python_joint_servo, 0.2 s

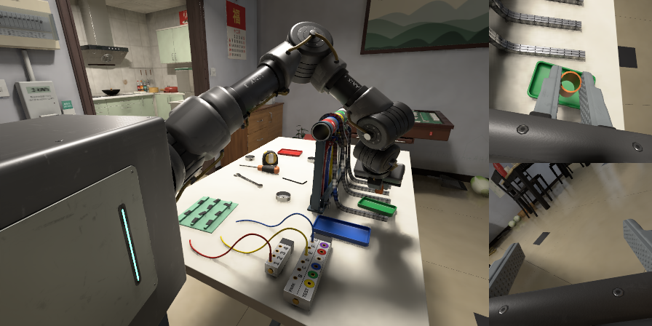R joints 12 7 43 32 -74 6 159, 520 -265 463, 85 52 -7, 46 -80 -38, 110. L joints -44 135 14 105 -64 -24 25, 517 639 852, 30 68 -67, 92 -40 0, 21. Torso joints 549. Base. Camera 311 -89 1166, -26 90 -35, 96 27 -2
right.servo_j([0.207, 0.122, 0.745, 0.561, -1.292, 0.099, 2.773])
right.gripper.move(0.110)
left.servo_j([-0.776, 2.353, 0.242, 1.840, -1.111, -0.426, 0.432])
left.gripper.move(0.021)
torso.move(0.549)
base.move(0.000, 0.000, 0.000)

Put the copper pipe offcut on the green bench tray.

right.servo_j([0.206, 0.122, 0.746, 0.564, -1.292, 0.098, 2.773])
left.servo_j([-0.785, 2.352, 0.241, 1.829, -1.111, -0.424, 0.438])
left.gripper.move(0.000)
